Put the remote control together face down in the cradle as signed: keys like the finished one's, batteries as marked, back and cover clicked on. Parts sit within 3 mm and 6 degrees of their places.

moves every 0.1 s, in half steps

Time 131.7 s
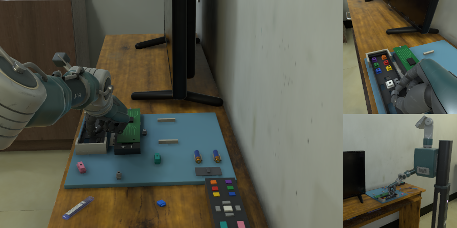C523 R455620509461587531565501576000t515536624i516558625m506544572r490540564l479539558e443556397

R497492500i500497499m500500497r500500498
R499490502
Rr500501499
Rl501501499
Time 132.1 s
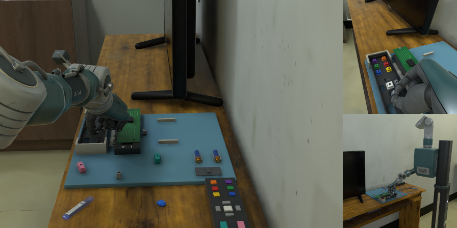C523 R455619509461587531565501576000t515536625i516558625m507544570r490541562l478539556e443555397

hold
hold
R497480500
R498464499498498499500
R499458494493498493500
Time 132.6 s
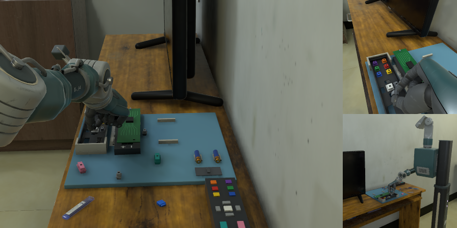C523 R455615509461587531564501577000t515536625i516558625m507544570r490541562l479540556e443554396

R501466488487496484500
R503478478478494472500
R506486470469492464500
R507492469465492459500
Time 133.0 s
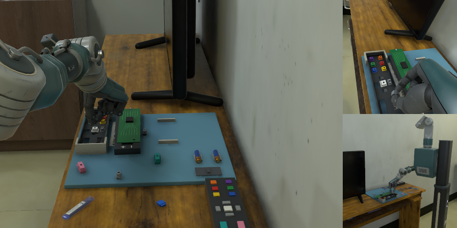C523 R457610504477596516561501579000t515536625i516558625m507544570r490541562l479540556e444551395

R507496469467490457500
R506500467467490457500
R504500466468490455500
R504500466469492457500
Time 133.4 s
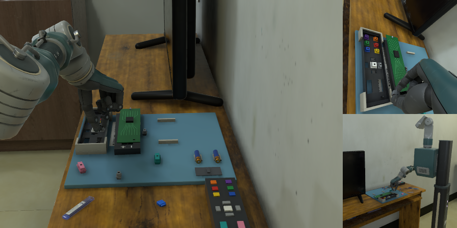C523 R460610496507599493556502583000t515536625i516558625m507544570r490541562l479540556e444552397

R506502467470492455500
R507504466470492455500e500510507
R507504466470492455500
R507506466470492455500t501504499
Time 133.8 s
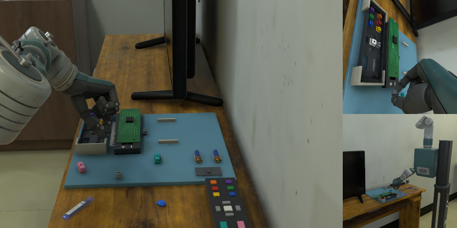C523 R463610488539588474552502586000t515536625i516558625m507544570r490541562l479540556e444554398

R506510467474492457500
R506518470479492461500
R506526475482494466500
R501532484488496479500
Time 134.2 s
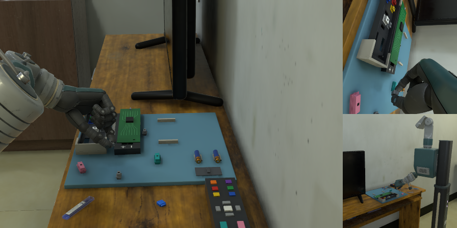C523 R465613481563569465547502588000t515537625i516558625m507544570r490541562l479540556e441559398

R499530494492498490500
R500518500
hold
hold
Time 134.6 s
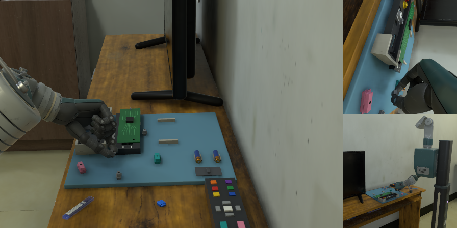C523 R466617480567565463546503589000t515537625i516558625m507544570r490541562l479540556e440561399

hold
R497502500508502496500
R498508499515504493500
R498512499516506491500
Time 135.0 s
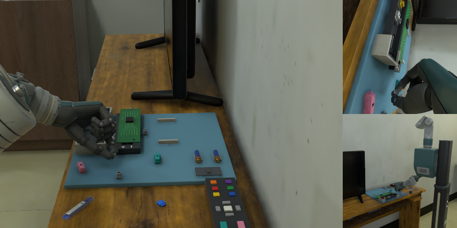C523 R466618480568565466548495588000t515537625i516558625m507544570r490541562l479540556e439561398

R498514499513504492500
R497516500509502494500e496504499
R497518500
R499512502
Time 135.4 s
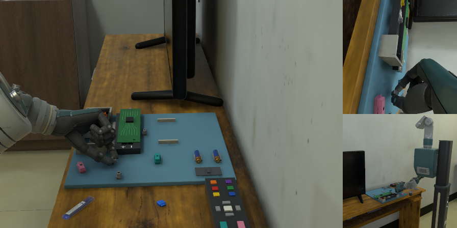C523 R466622480569565469549489587000t515537625i516558625m507544570r490541562l479540556e437563398

hold
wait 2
Rt501502500i500499500
Rt500501500i500499500
Rt500499500i500501500
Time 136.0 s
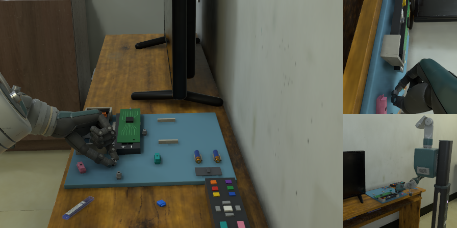C523 R466622480569565469549489587000t516536625i516558626m507544570r490541562l479540556e437563398

Rt500498500i500502500
Rt500497500i500503500
Rt500497500i500503500
Rt500496500m500500502r500500502l500500502
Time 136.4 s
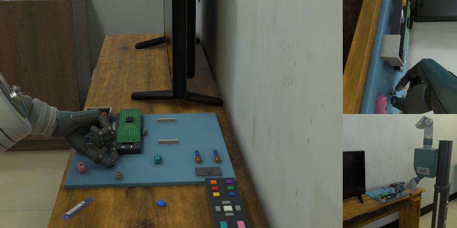C523 R466622480569565469549489587004t515534625i516561625m507544570r490541562l479540556e437563398

Rl500499502
Ri499501500m500499503r500500502l500499503
Rm500500502r500500502
R499490502m500500502
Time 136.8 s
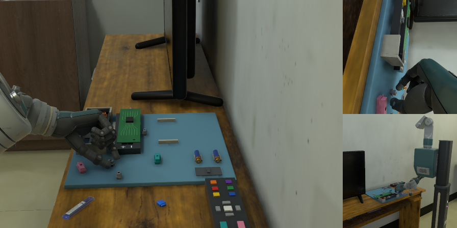C523 R466622480569565469549489587007t515531625i515562625m507543573r490541565l479539559e437563398

R499472502500500503500r500499501l500500501
R500462500505500513500r500499501
R503466500514500532500
R507476497522500549500
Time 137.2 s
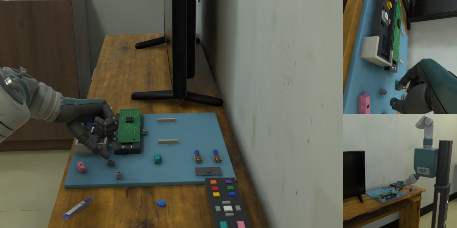C523 R466616480558577473551492586007t515531625i515562625m507543574r490540566l478539559e438558394

R508480496529500564500
R507482497530500569500
R507484497530500569500e500418461
R507486497526500557500e501434474
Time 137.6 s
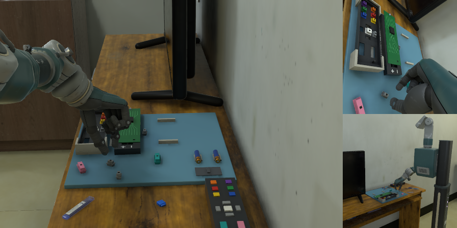C523 R466614479515598491553500585007t515531625i515562625m507543574r490540566l478539559e439542386

R506490499522500542500
R501496498513500526500
R500498500
hold
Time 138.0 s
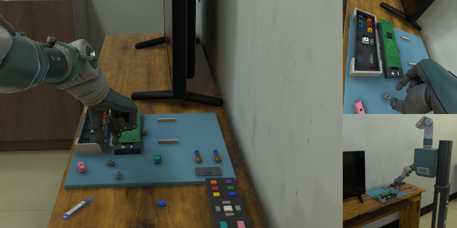C523 R467613479500600499554501584007t515531625i515562625m507543574r490540566l478539559e439536383

hold
R501504484500478500500t500498500i500502500
R508506467503458500500
R515506461507452497500
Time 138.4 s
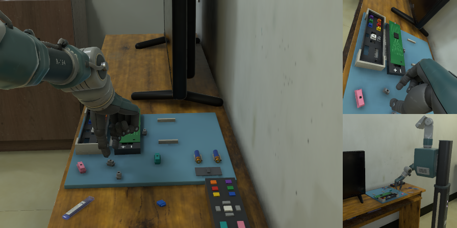C523 R467614476499600499541501591009t515529625i515564625m507543574r490540566l478539559e438532382

R514504466507458497500e499464492
R512504469504460498500
R511504471503462500500
R508506474504464501500
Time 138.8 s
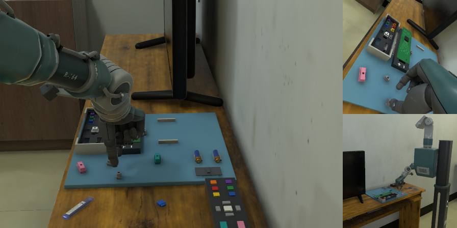C523 R471615468500600503510497599010t515529625i515564625m507544574r490540566l478539559e438527380

R505502482504472501500
R502500494503486500500
hold
hold
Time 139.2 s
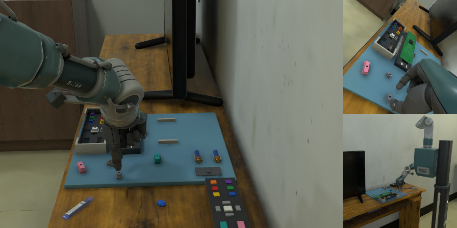C523 R472615467499600505501495600010t515529625i515564625m507544574r490540566l478539559e437528380

R497498500
R497498500
R497506500
R496522502
R496532502
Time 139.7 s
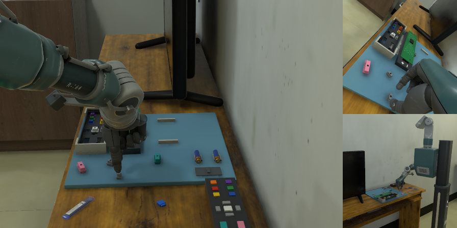C523 R472617467499600505501495600010t515529625i515564625m507544574r490540566l478539559e438529381

R497532500
R499522502
hold
hold
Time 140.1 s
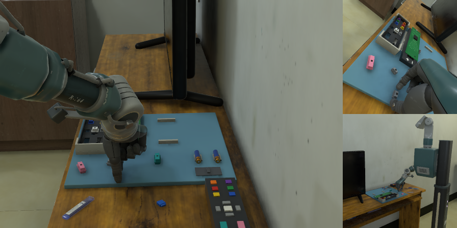C523 R472622467499600505501495600010t515529625i515564625m507544574r490540566l478539559e439531382

hold
hold
Rt500504500i500498500
Rt500504499
Rt500507498i500495499m500500498r500500498l501500499
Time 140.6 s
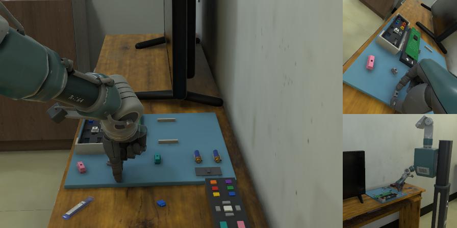C523 R472622467499600505501495600005t515532624i515562625m507543574r490540566l478539559e439531382

Rt500503500i500496500m500500501r500500501l501500500
Rt500503499i500497499m499500500r500501500
Rt500503499i500497499m500500498r500501498l500500498
Rt500505499i500496499r500500497
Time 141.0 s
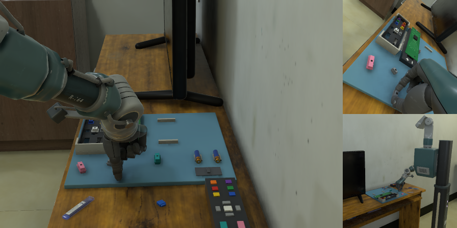C523 R472622467499600505501495600001t515535624i516559625m506544572r490541564l479539558e439531382

R497494500m500500497r500500497
R497488500m500500497r500500497l500500498
Ri501496499m500500497l500501498
Rm500500497r500501498
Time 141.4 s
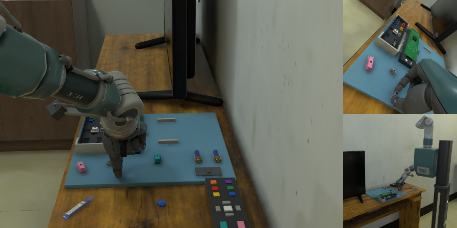C523 R472621466499600505501495600001t515536624i516559625m507544569r490541561l479540555e438530381

Rl500501499
hold
R499496502
R499482502
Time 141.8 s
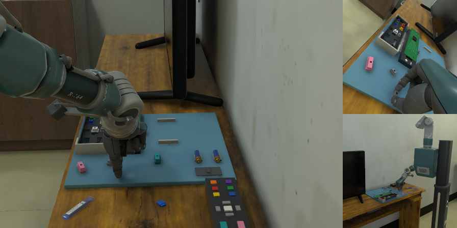C523 R472620466499600505501495600001t515536624i516559625m507544567r490542560l478541555e438530381

R497464505
R489460519e501480496
R481466538
R470478564
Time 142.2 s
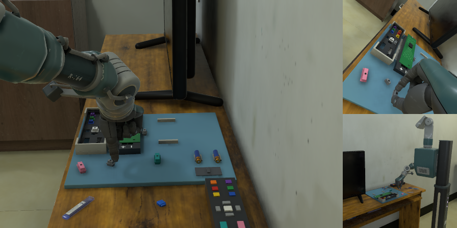C523 R469613472499600505501495600001t515536624i516559625m507544567r490542560l478541555e439527381

R460488585
R456494594
R455496596t501505499
R454498594502502501500
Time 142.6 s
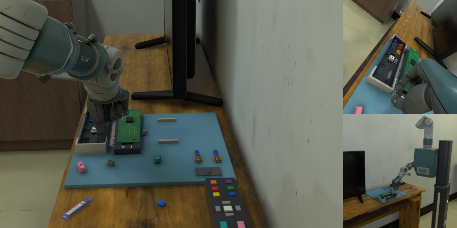C523 R461612491499600505501495600001t515536624i516559625m506544567r490542560l478541555e448530390

R455498593
R456498591t501503499
R458502588i500497499m500500501e533540565
R462506579t501502499i500498499r500500501e526538560
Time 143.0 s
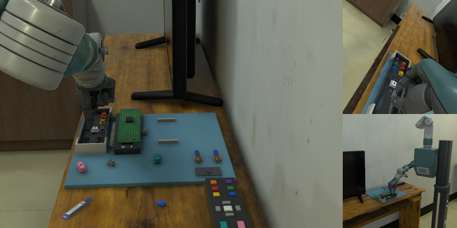C523 R452612509499600505501495600001t516536624i516559625m507544568r490542560l478541555e456539403

R470510564m500500502l501499501e518536551
R480516540t500504499i500496499e508530535
R491520520e502520518
R495514507t500505499m500500499r500500499l500500499
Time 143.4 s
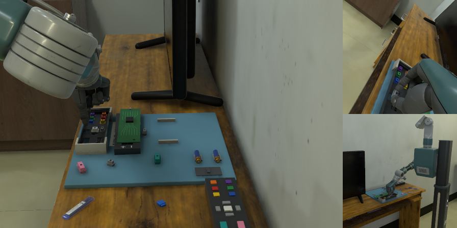C523 R449616516499600505501495600001t516536624i516560625m507544569r490541561l479540556e458545412

hold
Rm500500498
hold
R499500502t500503499
R499506502500498497500i500497499m500500501
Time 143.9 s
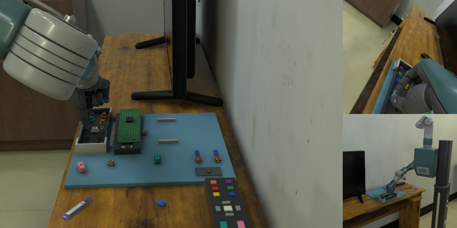C523 R449616516499600506501494600001t516536624i516560625m507544567r490541560l479540555e458545412

R500512503497494493500t500502499r499500501l500500501
R499516502
R499516502t500504499i500496499
R497510500498498499500t500505499
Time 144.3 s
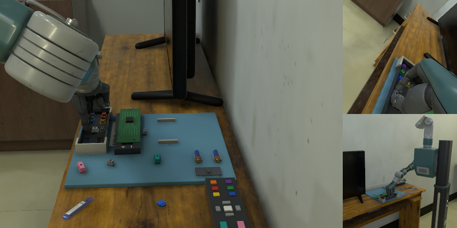C523 R449619517502600504499496600001t516535624i516559625m507544568r490541561l478540556e458547413

Rr500500499l501500499
R499500502500500500500m500500499
Rt500504499
Rt500503499
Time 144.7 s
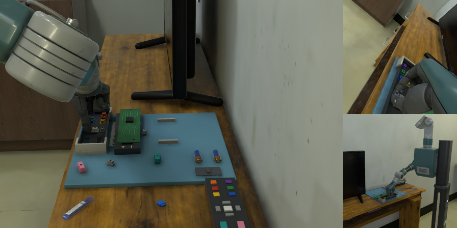C523 R449620517502600504498496600001t515536624i516560625m507544568r490541560l479540555e458547413

Rt500502499i500497499m500500501
Rr500500501l500500501
Ri500498499
Rt501504499i501497499
Rt501505499i501496499
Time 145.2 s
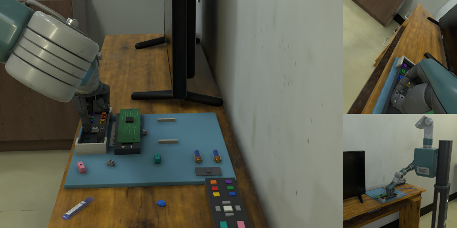C523 R449620517502600504498496600001t515535624i516560625m507544569r490541561l478540556e458547413

Rt500503499i500497499
Rt500501500i500499500
Rt500499500i500501500
Rt500498500i500502500
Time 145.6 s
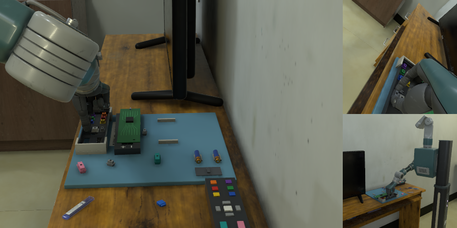C523 R449620517502600504498496600002t515535624i516560625m507544569r490541561l478540556e458547413

Rt500498500
Rt500497500i499502500
Rt500497500m500500502r500500502l500500501
Rt500497500i500502500l500500502
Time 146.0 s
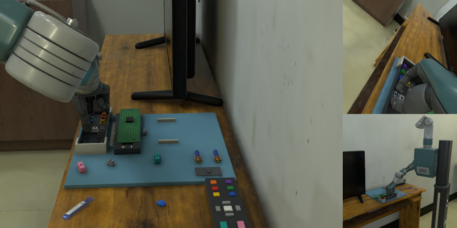C523 R449620517502600504498496600006t515532624i515562625m507544569r490541562l478540556e458547413

R497496500m500500502r500500502l501499502
R497476500i500501500m499500502r500500502l501499502
R504456501m499500502r500500502l500500502
R529452501500502500500m500500502
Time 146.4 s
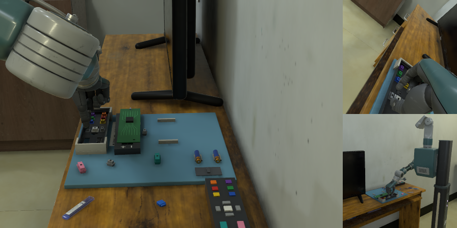C523 R450615516502600504498496600008t515530624i516563625m506544572r490541565l479539559e459544412

R560462501500504500500m500500502r500499501l500500501
R590478500502508501500r500499501
R608490500500510503500
R609504498500510503500e514476515
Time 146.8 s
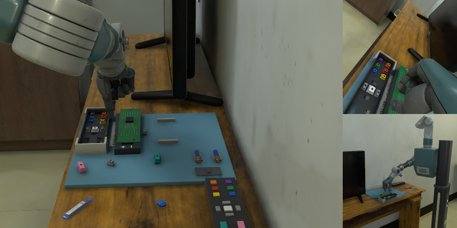C523 R467610516501600505503495600008t515530624i516564625m506544574r490540566l478539560e461537413

R598512500502508501500e512488518
R565522501503506500500e506504516
R534528500
R510522500500502500500
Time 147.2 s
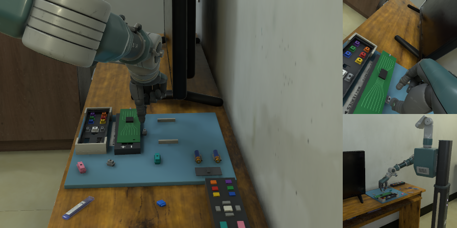C523 R482614516500600506507494600008t515530624i516564625m506544574r490540566l478539560e463537416

hold
hold
hold
R499516502t500499500i500501500
